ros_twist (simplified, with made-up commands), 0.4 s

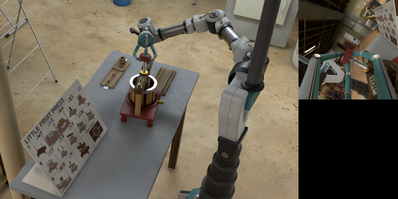R 506 -92 315, -50 87 2, 1 3 -100, 30, tips 0 -25 199, 18 9 199, -17 8 199. Base. Camera -194 1241 1378, 33 -67 -66, -87 -50 7

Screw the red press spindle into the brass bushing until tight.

twist: {linear: {x: 0.048, y: -0.078, z: 0.016}, angular: {x: -0.05, y: -0.03, z: 0.00}}
gripper: {position: 0.073}
thumb: {thumb_x: 0.000, thumb_y: -0.037, thumb_z: 0.003}
index: {index_x: 0.038, index_y: 0.024, index_z: 0.003}
middle: {middle_x: -0.039, middle_y: 0.024, middle_z: 0.003}
cmd_vel: {linear: {x: 0.000, y: 0.000}, angular: {z: 0.000}}
